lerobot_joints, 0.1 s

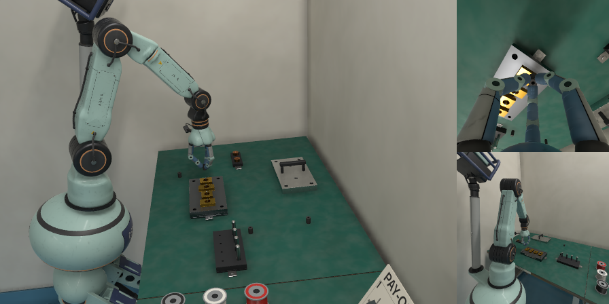R joints -21 5 126 -5 39 18, 318 132 89, -1 1 -100, 99 12 0, 9, tips 0 -13 146, 11 6 146, -10 6 146. Torso joints 188. Base. Camera 369 -1341 817, 2 91 -42, 100 -6 -7
{"j1.pos": -21.3, "j2.pos": 4.8, "j3.pos": 126.2, "j4.pos": -4.9, "j5.pos": 39.2, "j6.pos": 17.6, "grip.pos": 6, "thumb_x.pos": 0.0, "thumb_y.pos": -12.7, "thumb_z.pos": 145.9, "index_x.pos": 11.0, "index_y.pos": 6.3, "index_z.pos": 146.1, "middle_x.pos": -10.4, "middle_y.pos": 5.6, "middle_z.pos": 146.1, "t1.pos": 187.8, "forward.pos": 0.0, "left.pos": 0.0, "turn_left.pos": 0.0}

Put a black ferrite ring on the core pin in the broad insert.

{"j1.pos": -18.2, "j2.pos": 4.5, "j3.pos": 127.3, "j4.pos": -4.9, "j5.pos": 38.5, "j6.pos": 14.6, "grip.pos": 0, "thumb_x.pos": 0.0, "thumb_y.pos": -5.0, "thumb_z.pos": 142.0, "index_x.pos": 0.9, "index_y.pos": 0.7, "index_z.pos": 140.3, "middle_x.pos": 0.2, "middle_y.pos": 0.2, "middle_z.pos": 139.9, "t1.pos": 187.8, "forward.pos": -0.2, "left.pos": 0.0, "turn_left.pos": 0.0}
